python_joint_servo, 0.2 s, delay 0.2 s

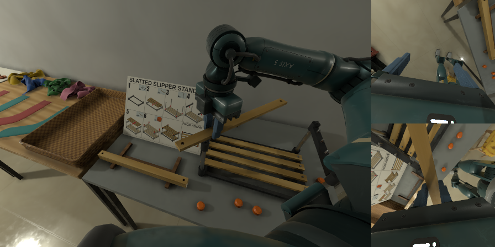R joints 88 61 -73 128 -80 103 -27, 346 -229 1111, 0 0 -100, -100 -7 0, 27. L joints 117 68 -102 112 -76 98 -136, 400 318 1144, 0 0 -100, 0 -100 0, 110. Torso joints 472. Base. Camera 105 -36 1407, 67 -32 -67, -43 -90 0
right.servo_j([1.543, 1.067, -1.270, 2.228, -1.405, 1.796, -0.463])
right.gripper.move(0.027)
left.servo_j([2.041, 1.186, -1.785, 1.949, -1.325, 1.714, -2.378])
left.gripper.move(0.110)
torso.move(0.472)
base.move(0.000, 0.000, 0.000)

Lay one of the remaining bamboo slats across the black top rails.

right.servo_j([1.513, 1.166, -1.281, 2.204, -1.449, 1.783, -0.289])
right.gripper.move(0.016)
left.servo_j([2.042, 1.186, -1.785, 1.950, -1.325, 1.714, -2.378])
